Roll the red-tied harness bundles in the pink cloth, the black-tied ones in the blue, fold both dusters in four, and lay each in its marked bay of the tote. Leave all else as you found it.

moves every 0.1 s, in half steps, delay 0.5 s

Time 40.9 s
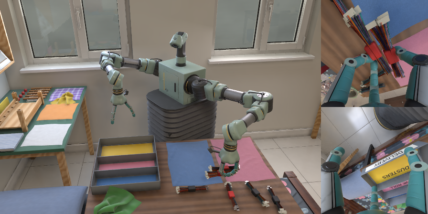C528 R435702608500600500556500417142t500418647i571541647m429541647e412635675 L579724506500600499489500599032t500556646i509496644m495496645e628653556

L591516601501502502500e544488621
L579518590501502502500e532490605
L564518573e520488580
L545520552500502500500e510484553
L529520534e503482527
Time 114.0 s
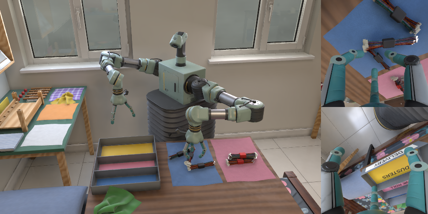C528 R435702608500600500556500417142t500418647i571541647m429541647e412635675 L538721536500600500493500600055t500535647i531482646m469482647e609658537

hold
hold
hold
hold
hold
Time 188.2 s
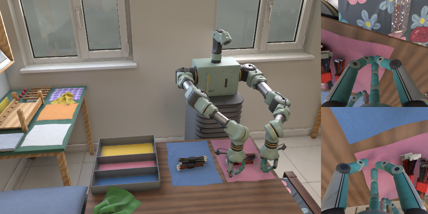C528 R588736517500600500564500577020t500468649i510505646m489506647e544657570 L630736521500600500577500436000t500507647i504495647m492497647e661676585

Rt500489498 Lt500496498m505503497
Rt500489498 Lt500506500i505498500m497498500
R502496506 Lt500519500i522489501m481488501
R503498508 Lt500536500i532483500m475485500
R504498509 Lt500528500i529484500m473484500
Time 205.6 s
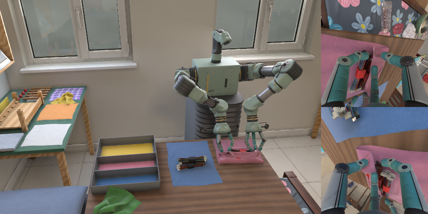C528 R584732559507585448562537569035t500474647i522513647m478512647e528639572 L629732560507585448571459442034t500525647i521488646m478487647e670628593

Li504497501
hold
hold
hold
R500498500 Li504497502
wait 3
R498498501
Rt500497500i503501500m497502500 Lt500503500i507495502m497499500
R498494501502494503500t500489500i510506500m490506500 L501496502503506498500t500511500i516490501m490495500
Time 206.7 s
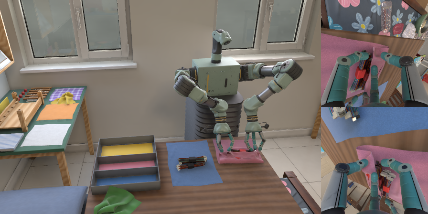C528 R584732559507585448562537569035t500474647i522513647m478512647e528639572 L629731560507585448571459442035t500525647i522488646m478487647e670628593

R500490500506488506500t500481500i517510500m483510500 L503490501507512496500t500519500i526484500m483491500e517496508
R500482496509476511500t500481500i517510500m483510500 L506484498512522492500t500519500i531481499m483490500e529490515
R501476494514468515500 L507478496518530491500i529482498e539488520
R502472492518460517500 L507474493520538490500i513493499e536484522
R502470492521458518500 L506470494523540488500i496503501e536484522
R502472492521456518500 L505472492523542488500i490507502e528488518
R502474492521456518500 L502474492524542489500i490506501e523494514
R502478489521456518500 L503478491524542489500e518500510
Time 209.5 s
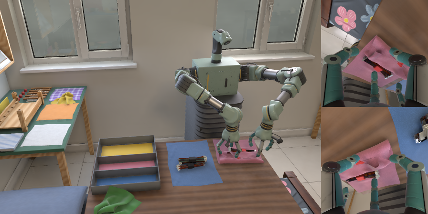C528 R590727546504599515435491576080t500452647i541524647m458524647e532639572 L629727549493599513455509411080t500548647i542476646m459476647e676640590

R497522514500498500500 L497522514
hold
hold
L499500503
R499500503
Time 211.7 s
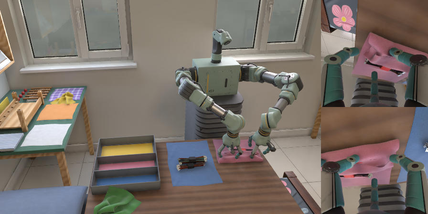C528 R589733554501597525421486560080t500452647i541524647m458524647e532644571 L627733556493597524438515423080t500548646i542476646m459476647e675644589

R494498539t500501499 L495496537
R494498535 L494496532
R495500529 L496496527
L497498518
hold
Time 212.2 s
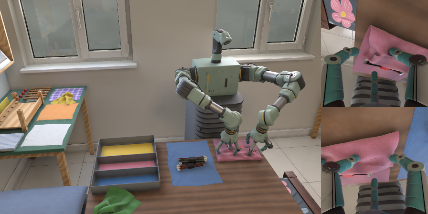C528 R588733562501597525421486560080t500452647i541524647m458524647e529642571 L627733563493597524438515423080t500548647i542476646m459476647e678643591

Rt500500501
hold
hold
Lt500499499
hold
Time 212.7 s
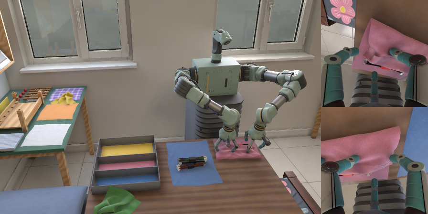C528 R588733567502597525421486560080t500452646i541524647m458524647e528642572 L626733568493597524438515423080t500548647i542476646m459476647e680642592

hold
Rt500501500
hold
hold
hold
hold
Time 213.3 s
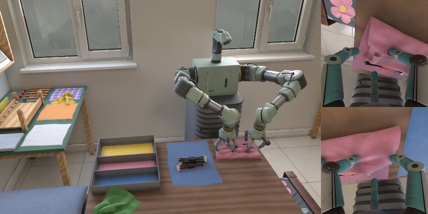C528 R588733567502597524421486560080t500452647i541524647m458524647e527641572 L626733568493597524438515423080t500548646i542476646m459476647e680642592

hold
Lt500500501
hold
hold
hold
hold
Rt500501501 Lt500500499
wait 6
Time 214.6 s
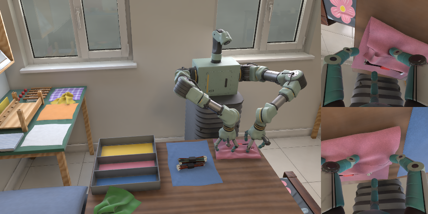C528 R588733567502597524421486560080t500452647i541524647m458524647e527641572 L626733568493597524438515423080t500548646i542476646m459476647e680642592

Rt500500499
hold
hold
hold
hold
hold
hold
hold
Rt500501501
hold
hold
hold
hold
hold
Rt500501500
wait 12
Rt500500499
hold
hold
hold
hold
Rt500501501
hold
hold
hold
hold
hold
hold
hold
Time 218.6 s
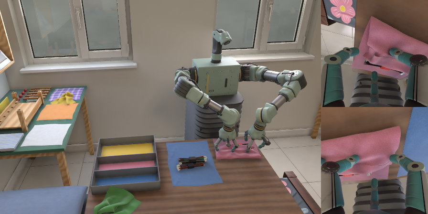C528 R588732567502597524421486560080t500452647i541524647m458524647e527641572 L626733568493597524438515423080t500548646i542476646m459476647e680642592

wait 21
Rt500500501
hold
hold
hold
Rt500501500
hold
hold
hold
Rt500501499
hold
hold
hold
hold
hold
hold
Rt500500501
hold
hold
hold
hold
hold
hold
Rt500501500
hold
hold
hold
hold
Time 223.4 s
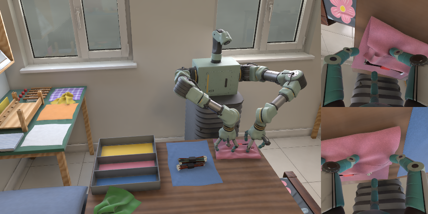C528 R588733567502597524421486560080t500452647i541524647m458524647e527641572 L626733568493597524438515423080t500548646i542476646m459476647e680642592

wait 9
R501500497 L500498496
R501500490 L501498487
R502500477 L503498475
R503500467 L504498466
R505500459 L505498459
R505498456 L504496457
R504498455t500499500 L504496457
R504496455 L504496457
R504496455 L505498456
R505498456 L505498456
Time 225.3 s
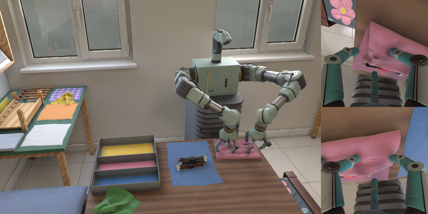C528 R588733563501597525421486560079t500453647i541524647m458524647e529643571 L627733564493597524438515423080t500548646i542476646m459476647e678643591

R505498456 L505500456
R505500459 L505500459
R503500465 L504500466
R502500473 L503498475
R501498483 L502498485
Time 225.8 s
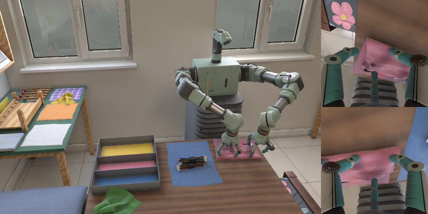C528 R589733554501597525421485560080t500452647i541524647m458524647e533645571 L628733555493597524438515423080t500548646i542476646m459476647e674645589

hold
hold
hold
R499498503
hold
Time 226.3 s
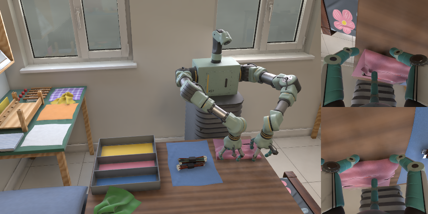C528 R590733547501597525421485560080t500452647i541524647m458524647e537648570 L629733548493597524438515423080t500548646i542476646m459476647e670647587

R499494506498504501500t500508500i493496500m507496500 L499492506498496501500t500492500i493504500m507504500
R497486509496510500500t500512500i490494500m510494500 L498486508496490498500t500488500i490506500m510506500
R495474518491522501500t500512500i490494500m510494500 L496474517492482498500t500488500i490506500m510506500
R491464527487534501500t500502499i498499499m502499499 L493464526487472494500t500499500i498501500m502501499e522458516
R489462538483542504500t500508498i490494497m510495497e460448511 L489462538484464494500t500494499i491505498m509505498
R488470548482546505500t500502500i498499500m502499500e462444515 L488468548482458495500t500499500i498501500m501501500
R488480560482548502500t500508499i491495498m509495498 L485478557483454496500t500493499i492505498m509505498
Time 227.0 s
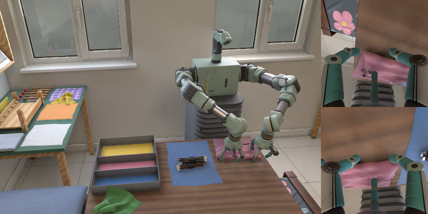C528 R590733546501597525422485561069t500458647i537521647m463521647e537647570 L629733548493597524439515422069t500542646i537478647m463479647e671647587

R487490568484546501500t500500501i500500501m500500501 L485488566485450498500t500499501i499500501m500500501
R487494580487544499500t500504499i494497499m505497499 L482494576486448497500t500496500i495503499m505503499
R486498590489542498500t500498501i502501502m498501502 L481496586489446498500t500491497i488507496m512507496
R487500591489538498500i502501501m498501501 L481496586489452498500t500500501i502499501m498499501
R488502581491534497500 L484496579492458498500t500503501
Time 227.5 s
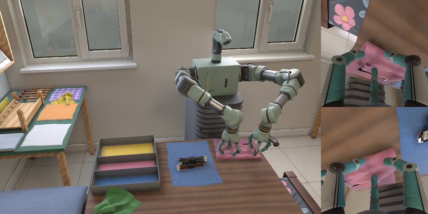C528 R588727553504599513440492580049t500467646i528516646m472517646e529637573 L627727554492599512459508409051t500534646i529483646m471483646e677638591

R491500560493524497500 L488498560494470499500
R495500537
L496498517
hold
hold
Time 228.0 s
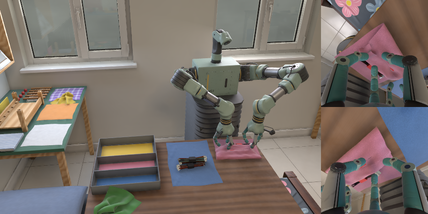C528 R586728569508600502466501594049t500467647i528516647m472516646e523630575 L623727570492600500493500400046t500532646i527484646m473485646e682633596

hold
R495502508494506502500t500504500i496498500m503498500 L498502508t500496500i496502500m504502500
R489508512486512500500t500505500i496497500m504497500 L498506515499498498500t500495500i495503500m505503500
R481516519474520500500t500505500i496497500e502504499 L498514523501498497500
R478522521468524499500t500502500i499499500m501499500e501516494 L498518527500498496500t500499500i498501500
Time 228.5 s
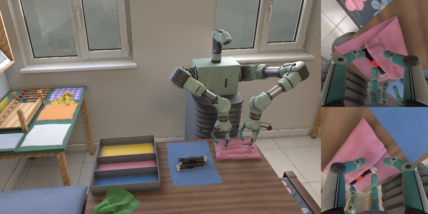C528 R585728572509600501470501595049t500467647i528516647m472517647e523629576 L623727573492600499499499400050t500533646i529483647m471483647e683632597

R481524519470524498500t500505498i494497498m506497498 L498522523500498496500t500495498i493504497m507504497
R486526511475518497500t500502500i498499500m502499500 L498522515t500498500i498501500m502501500
R493524507485512498500t500504499i494497498m506497498 L498522508501498497500t500495499i494504498m506504498
R495524503t500508497i489494496m510494496 L498522504t500492498i490506496m511506496
R497520502t500499501i501501501m499501501 L498518501t500501501i502499501m498499501
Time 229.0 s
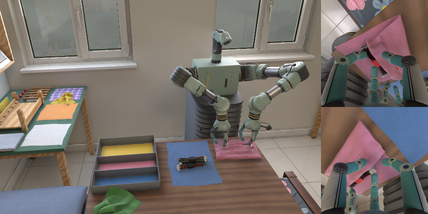C528 R583731574508599488479513597040t500472647i524514647m475514646e523629576 L623729576494600499500499400040t500528646i524486647m476486647e682632596

R498516501 L500514500
Rt500495502 Lt500505502
Lt500504502
Lt500505502
hold
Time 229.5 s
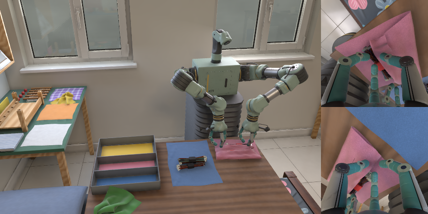C528 R581735575508597479486522597022t500479644i516509644m483509644e524633574 L622733577495600500501500400021t500521645i515491644m485491644e681635594

Lt500506502
Lt500506502
Lt500507503
hold
Lt500507503
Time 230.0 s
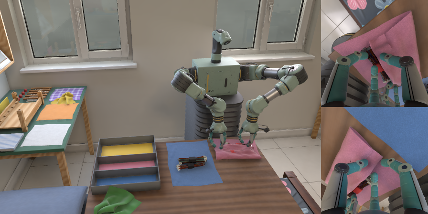C528 R581736575508597479486522597035t500474646i522513647m478513647e524634574 L622733577495600499500499400034t500523645i522487647m478487647e681635594

Rt500505500i495497500m504497500 L501506502t500498501i496503500m505503500
R500498500 L502506499t500497501
R501498497m504497500 Lt500496501i495503500
R501498494t500505500i495497500m505498500 L501506497t500497501i495502500m505503500
R500496493t500505500i495497500m505498500 L501506497t500497501i495502500m505503500
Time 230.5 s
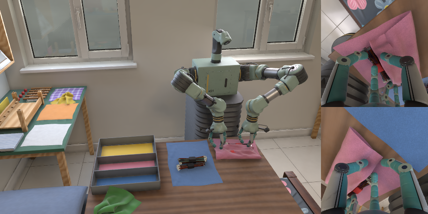C528 R581736575508597479486522597035t500474646i522513647m478513647e524634574 L622733577495600499500499400035t500525646i522487647m478487647e681635594

R500496493i495497500m505498500 L501506494t500497501i495503500m505503500
R499496491t500505500i495497500m505497500 L501506494t500498502i495503500m505503500
R502496492t500505500i495497500m505497500 L501504494t500499502i495503500m505503500
R502498492i495497500m505497500 L501504494t500499502i495503500m505503500
R502498492t500505500i495497499m505497499 L502504492t500499502i495503500m505503500
